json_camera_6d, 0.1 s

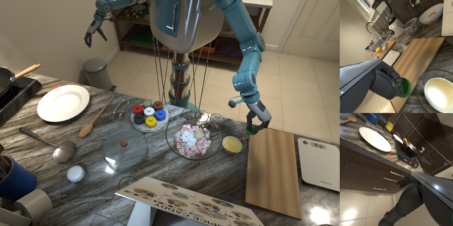R -478 -469 1277, 1 63 78, -79 48 -38, 96, tips 15 -12 123, 21 106 124, 4 106 125. L 358 59 825, 2 63 78, -83 -43 36, 7, tips 15 -34 124, 24 -55 125, 6 -56 125. Base. Camera 796, -1 -63 -78
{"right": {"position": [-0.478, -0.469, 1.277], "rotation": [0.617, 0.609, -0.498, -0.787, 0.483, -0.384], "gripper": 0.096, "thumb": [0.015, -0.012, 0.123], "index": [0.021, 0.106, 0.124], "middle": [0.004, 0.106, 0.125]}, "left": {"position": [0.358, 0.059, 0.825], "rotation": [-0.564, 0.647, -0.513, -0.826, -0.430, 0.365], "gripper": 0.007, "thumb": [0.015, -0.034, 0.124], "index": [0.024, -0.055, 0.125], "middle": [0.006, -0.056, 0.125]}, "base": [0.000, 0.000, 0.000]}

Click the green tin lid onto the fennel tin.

{"right": {"position": [-0.478, -0.469, 1.277], "rotation": [0.617, 0.609, -0.498, -0.787, 0.483, -0.384], "gripper": 0.096, "thumb": [0.015, -0.012, 0.123], "index": [0.021, 0.106, 0.124], "middle": [0.004, 0.106, 0.125]}, "left": {"position": [0.305, 0.057, 0.819], "rotation": [-0.676, 0.574, -0.462, -0.737, -0.522, 0.429], "gripper": 0.000, "thumb": [0.016, -0.048, 0.119], "index": [0.022, -0.050, 0.123], "middle": [0.006, -0.047, 0.121]}, "base": [0.000, 0.000, 0.000]}
